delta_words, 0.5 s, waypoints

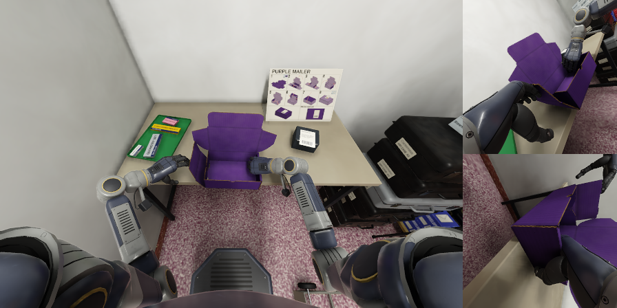R 127 639 415, 6 79 61, -100 9 -2, 7, tips 12 39 123, 20 61 123, 4 59 125, -12 58 121, -28 65 109. L -199 546 326, 33 88 34, -62 47 -63, 73, tips 15 -3 124, 21 -90 125, 4 -91 125, -13 -91 121, -28 -92 108. Base. Head 0 52. Camera 1459, 0 79 62, 100 0 0

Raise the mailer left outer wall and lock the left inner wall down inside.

R left 1 down 15 near 1 tipaway 1 ccw 1 tipright 1 close 7t505509498i501500500m500498499r500500500l500500500 L right 70 up 6 away 22 tipnear 7 cw 16 tipleft 9 open 8t500503500i501493499m500497500r500497500l500499499 B500500500 E500500
